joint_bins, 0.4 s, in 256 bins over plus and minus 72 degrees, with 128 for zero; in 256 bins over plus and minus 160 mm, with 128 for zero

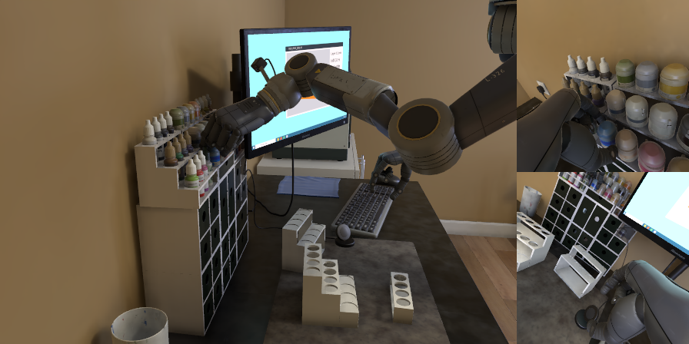R joints -61 -62 31 116 -38 -8 82, 340 -222 164, 33 21 -92, 91 20 37, 28, tips 15 17 124, 15 76 125, 6 44 74, -10 40 66, -22 39 59. L joints -4 60 -48 57 -11 -82 103, 710 50 326, 49 -12 -87, -57 -79 -21, 22, tips 15 -21 125, 15 -72 126, 6 -43 75, -10 -40 66, -21 -39 60. Torso joints 682. Camera 469 880 537, 17 -94 -29, -98 -18 -1

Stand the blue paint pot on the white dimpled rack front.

128 128 128 128 128 128 128 72 128 128 128 128 128 128 128 128 128 128 128 128 128 128 128 128 128 128 128 128 129 128 58 128 128 128 128 128 128 128 128 128 128 128 128 128 128 128 128
